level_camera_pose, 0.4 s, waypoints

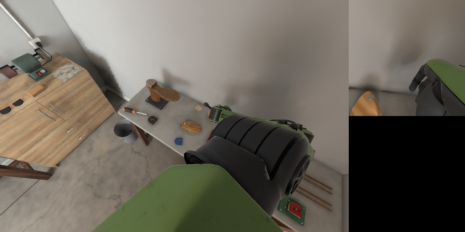R 297 711 438, 3 98 21, 86 -13 50, 37, tips 15 11 113, 15 83 114, 6 43 74, -10 40 66. Base. Camera 828, 0 86 52, 100 0 0
R574678360503598521586487550037t500500500i500500500m500500500r500500500 B500500500

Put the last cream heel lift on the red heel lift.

R574678359503598521586487550038t499500500i500499500m500501499 B574505580
